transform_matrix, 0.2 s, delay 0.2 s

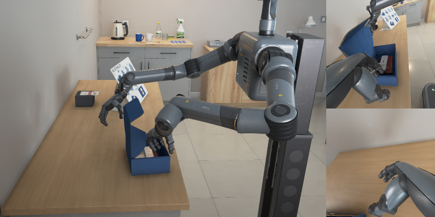R 709 -130 923, -23 73 -64, 94 1 -33, 73, tips 17 2 123, 28 92 125, 6 91 124, -17 91 121. L 453 216 946, -26 -23 -94, -62 78 -2, 45, tips 17 -16 124, 26 -77 125, 6 -78 125, -15 -78 121. Base. Camera 482 1375 1519, -1 -94 -34, -100 0 3
right matrix: 0.237 0.944 -0.229 0.709 0.682 0.006 0.731 -0.130 0.692 -0.330 -0.643 0.923; gripper: 0.073; thumb: 0.017 0.002 0.123; index: 0.028 0.092 0.125; middle: 0.006 0.091 0.124; ring: -0.017 0.091 0.121
left matrix: -0.735 -0.625 -0.263 0.453 -0.581 0.780 -0.231 0.216 0.350 -0.017 -0.937 0.946; gripper: 0.045; thumb: 0.017 -0.016 0.124; index: 0.026 -0.077 0.125; middle: 0.006 -0.078 0.125; ring: -0.015 -0.078 0.121
base: 0.000 0.000 0.000

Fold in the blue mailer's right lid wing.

right matrix: 0.253 0.942 -0.221 0.711 0.682 -0.012 0.731 -0.129 0.686 -0.336 -0.645 0.920; middle: 0.006 0.092 0.124; ring: -0.016 0.091 0.121
left matrix: -0.921 -0.371 -0.118 0.450 -0.372 0.928 -0.012 0.189 0.114 0.032 -0.993 0.921; ring: -0.016 -0.078 0.121
